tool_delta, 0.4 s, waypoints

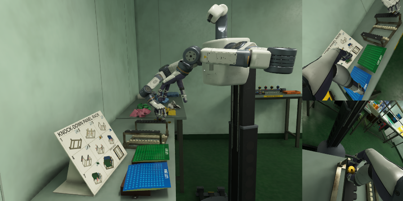R 48 386 1538, 0 100 1, 87 1 -49, 19, tips 14 30 124, 23 64 125, 6 64 124, -10 40 65, -21 39 59. L 96 162 994, 0 100 1, 81 0 -59, 96, tips 15 12 123, 21 -106 124, 4 -106 125, -13 -107 122, -28 -104 102. Base. Camera 1336, -1 16 99, 100 5 0

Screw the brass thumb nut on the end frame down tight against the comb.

R500500499500501596483t507540479i497479492m499481491r500500496l501501496 L500500500 B500500500
